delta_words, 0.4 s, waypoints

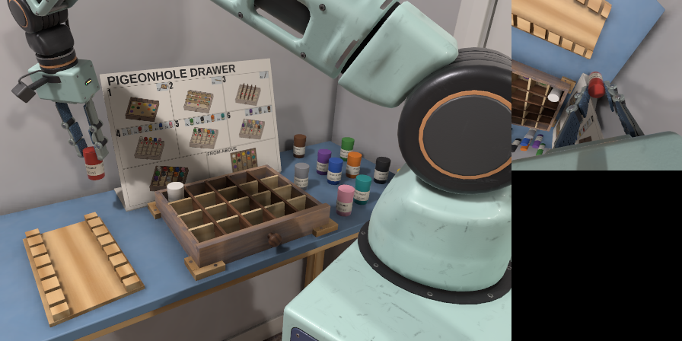R -334 328 762, 6 97 23, -97 0 26, 34. Camera 489, 1 44 90, 100 -2 0

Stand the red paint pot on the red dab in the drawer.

R right 105 up 3 near 14 cw 3 close 33
